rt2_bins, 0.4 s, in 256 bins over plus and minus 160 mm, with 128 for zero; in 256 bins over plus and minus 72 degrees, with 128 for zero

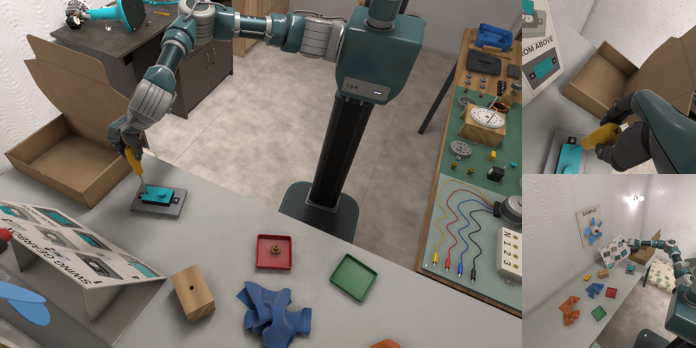R 544 -511 997, 2 3 -100, -10 -99 -3, 22, tips 16 27 124, 24 63 125, 7 64 125, -10 43 56, -22 42 51. Base. Camera 1000 -5 1645, -62 -20 -76, -36 93 5

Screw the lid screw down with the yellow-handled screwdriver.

0 130 129 128 128 127 211 237 128 128 128 128 128 128 128 128 128 128 128 128 128 128 128 128 128 128
